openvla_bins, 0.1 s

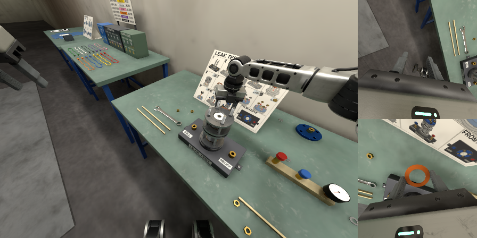R 215 -43 573, 0 70 72, 99 11 -11, 63. L -392 -93 311, -5 48 88, 98 -15 14, 49. Base. Head 0 46. Camera 1280, 0 -70 -72

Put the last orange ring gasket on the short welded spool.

126 114 109 128 137 137 139 128 128 128 128 128 128 113 128 128 128 128 128
